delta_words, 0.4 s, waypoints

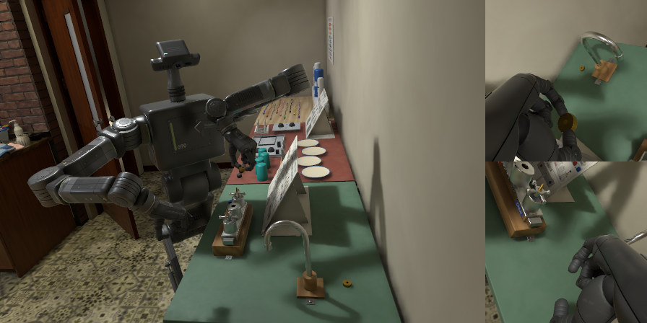R -257 545 845, 0 100 0, 88 0 48, 23, tips 16 21 107, 16 73 108, 6 44 74, -10 40 66, -21 39 60. L -42 435 1028, 1 100 0, -78 0 62, 9, tips 18 -30 107, 19 -63 108, 6 -45 63, -10 -43 56, -22 -42 51. Base. Camera 747, -4 36 93, 99 11 0

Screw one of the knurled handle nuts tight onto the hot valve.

R right 0 tipaway 0 open 1t500499500i500500500m500500500r500500500l500500500 L left 130 down 29 away 3 cw 17 close 9t500494497i501509496m500500500r500500500l500500500 B500500500
